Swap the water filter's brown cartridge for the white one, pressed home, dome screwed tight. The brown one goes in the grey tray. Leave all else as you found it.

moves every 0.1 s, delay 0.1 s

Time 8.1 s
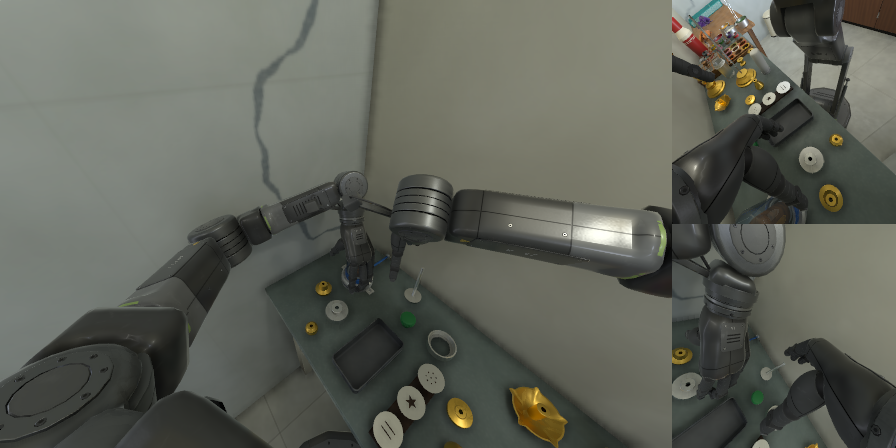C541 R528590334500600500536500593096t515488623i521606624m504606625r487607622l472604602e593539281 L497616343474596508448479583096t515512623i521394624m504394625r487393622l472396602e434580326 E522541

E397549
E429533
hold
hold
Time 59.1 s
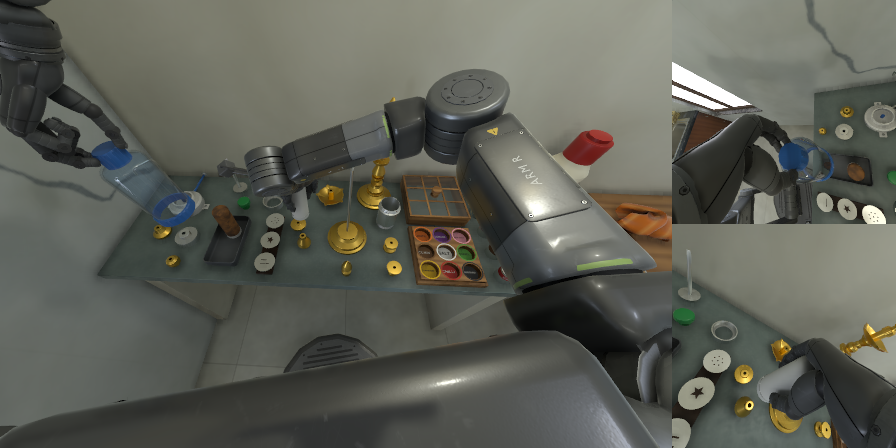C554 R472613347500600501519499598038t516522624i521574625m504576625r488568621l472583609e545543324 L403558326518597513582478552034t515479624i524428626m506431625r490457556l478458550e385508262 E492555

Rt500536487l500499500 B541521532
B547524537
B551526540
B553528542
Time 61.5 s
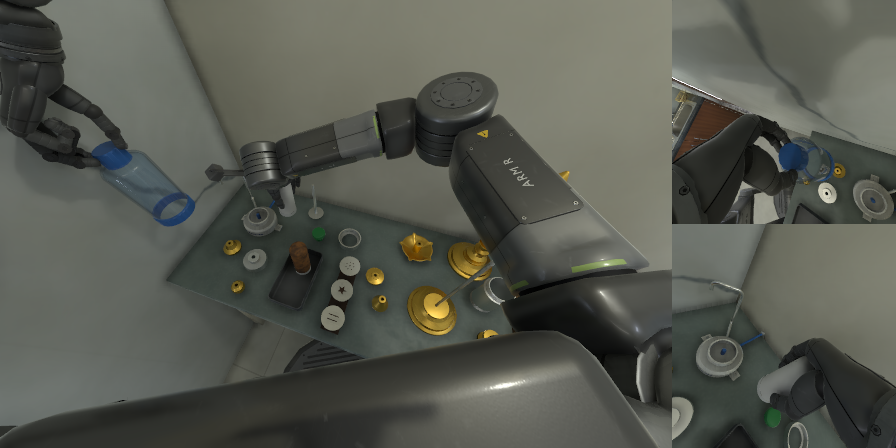C555 R461614351500600500487500599038t515521624i521573625m504576625r488568621l472582609e541544323 L403559325519597512582478552034t514479624i524428626m506431625r490457556l478458550e385508261 E492555

R449506518501460501500e480528496
R452515517501463501500e475545493
R459524515501467501500e471549488
R472529510501477501500e474541486
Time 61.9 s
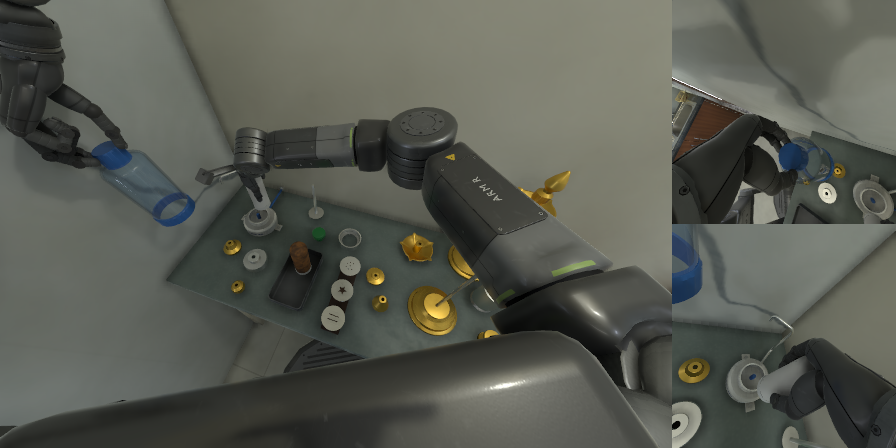C555 R440619358501600499438501578038t515522624i521573625m504576625r488568621l472582609e533554321 L403558325519597512582478552034t514479624i524428626m506431625r490457556l478458550e385507261 E492555

R487528505501489501500
R496519501501496501500
R500506499m501485495r500497500l500499500
hold
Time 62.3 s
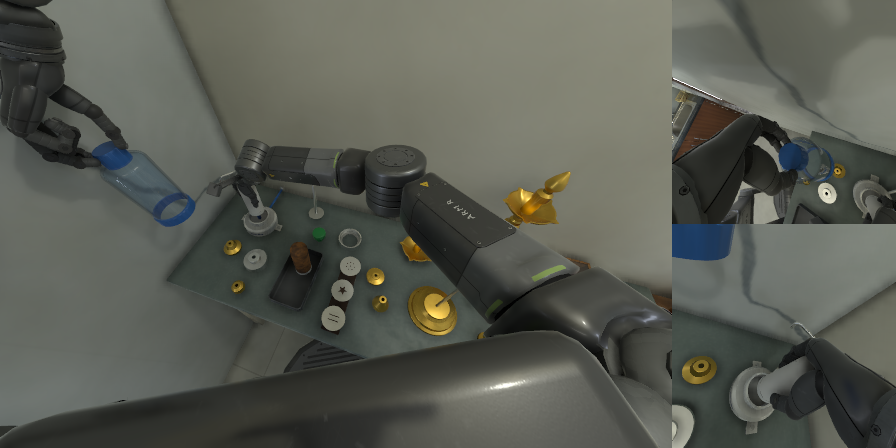C555 R434629360500600500426500567038t515521624i521573625m504576625r488568621l472582609e525567317 L403559325519597512582478552034t514479624i524428626m506431625r490457556l478458550e386508261 E492555

hold
R500505498
R499511498
R500514497
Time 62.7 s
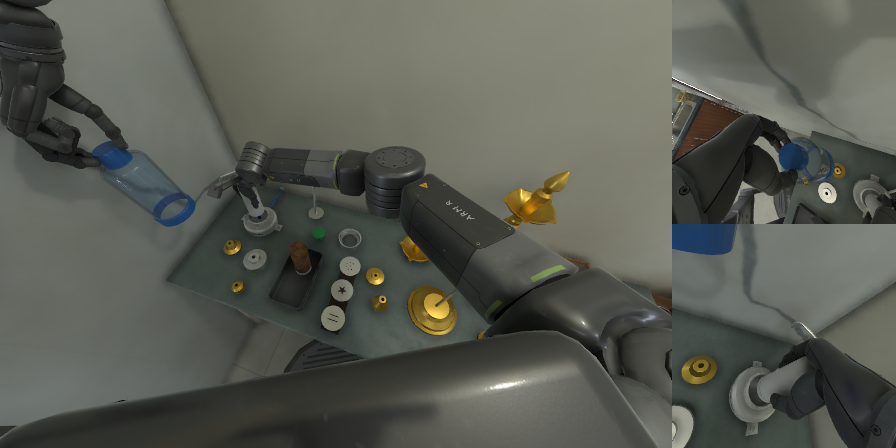C555 R434631360500600500426500568038t514521624i521573625m504576625r487569622l472581609e525567317 L403559325519597512582478552034t514479624i524428626m506431625r490457556l478458550e385507261 E492555

R501511498
R502510499
R502509499
R501506498t503536487l500499500
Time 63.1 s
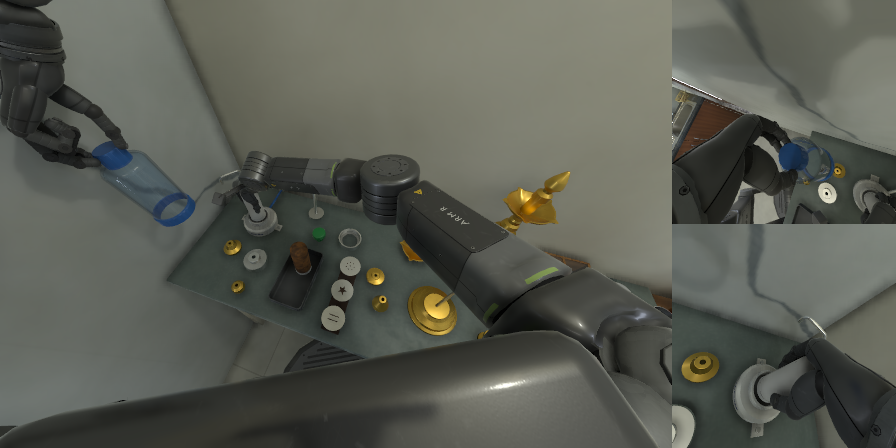C555 R434636360500600500426500568038t514521624i521573625m504576625r487569622l472581609e524570315 L403559325519597512582478552034t514479624i524428626m506431625r490457556l478458550e386508261 E492555

hold
hold
hold
R502506500
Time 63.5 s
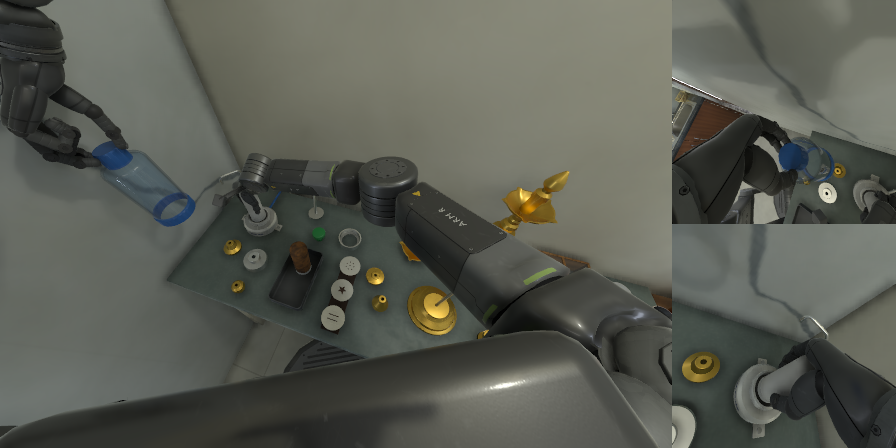C555 R433637360500600501426499567038t514521624i521573625m504576625r487568622l472580609e523571315 L403559326519597512582478552034t514479624i524428626m506431625r490457556l478458550e385508261 E492555

R502510500
R502512499
R502511499
R503514499t503537486i499478494r501499500l500499500
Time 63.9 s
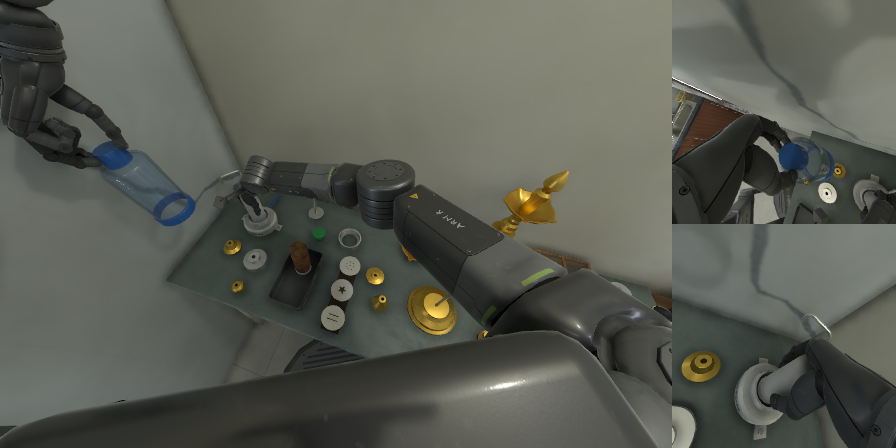C555 R433639361500600501426499567038t515521624i521573625m504575625r487568622l472580609e522572315 L403559326519597512582478552034t514479624i524428626m506431625r490457556l478458550e385508262 E492555

R503516499t504538486i499479495m500488498r500498499
R504516500
hold
Ri499479494m501488497r501496499l500499500
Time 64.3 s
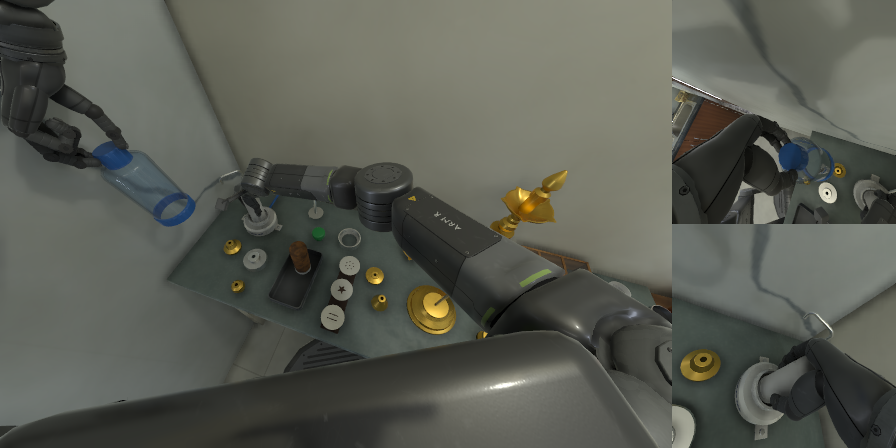C555 R433640361499600501426499567038t514521624i521572625m503576625r487568621l472580609e521573314 L403558326519597512582478552034t514479624i524428626m506431625r490457556l478458550e385508262 E492555

hold
hold
R502508499
R502504499
R502500499l501499500
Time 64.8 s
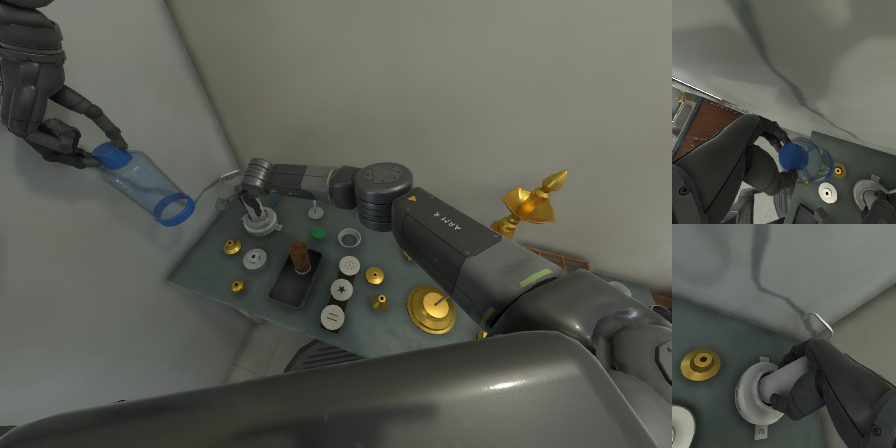C555 R433640361499600501426499568038t514521624i521572625m503576625r487568622l472579609e521573314 L403559326519597512582478552034t514479624i524428626m506431625r490457556l478458550e385508262 E492555

R502496499
hold
hold
hold
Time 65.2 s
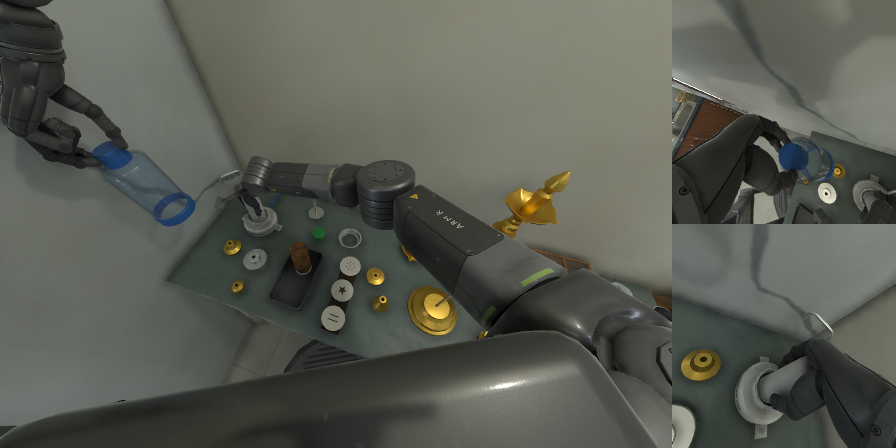C555 R433640360500600500426500568038t515521624i521572625m504576625r487567622l473578609e523572314 L403559326519597512582478552034t514479624i524428626m506431625r490457556l478458550e386508261 E492555

Rt502520495i499489498m500494499r500499500 Lt503485497
Rt500499500i500499500m500499500r500499500
R502497499500499500500i500501500m500501500r500501500l500501500
Rt500499500i500501500m500501500r500502500l500502500
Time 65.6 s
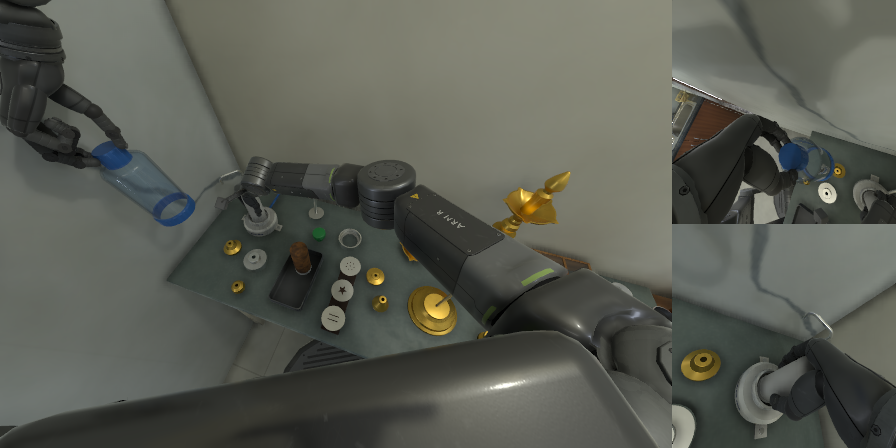C555 R433640360500600500426500567040t515520624i521573626m503576625r487568622l473578609e523572314 L403559325519597512582478552034t515479624i524428626m506431625r490457556l478458550e386507261 E492555

Rt500499500i500501500m500502500r500503500l500503500
R501495498t500498500i500502500m500502500r500503500l500504500
R501483499t500491500i500508500m500508500r500512500l500509500
R502468499t500487500i499514500m501513500r500515500l500512498
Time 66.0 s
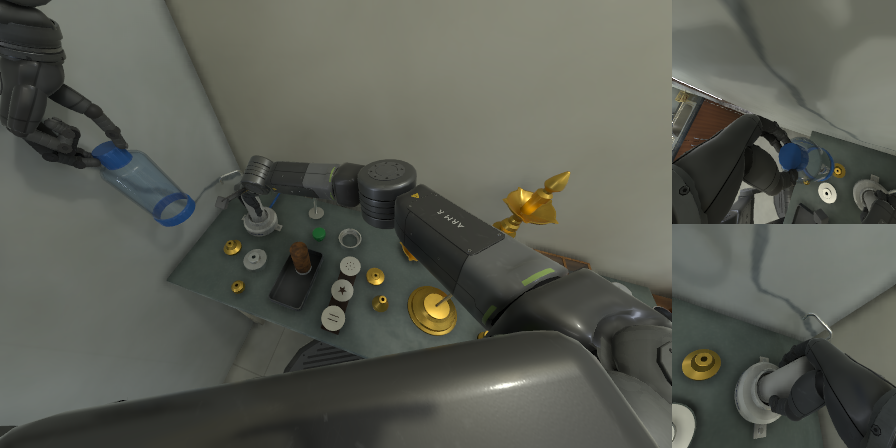C555 R433639360500600500426500567045t515518624i522576626m503579625r487571622l473581610e523572314 L403559325519597512582478552034t515479624i524428626m506431625r490457556l478458550e386507261 E492555

R502457499t500485500i499515500m501515500r500517500l500512496
R502452498t500491500i500509500m500509500r500512499
R503449498m500502500l500504499
R507447497500501500500m500498500l499502500 L503498501
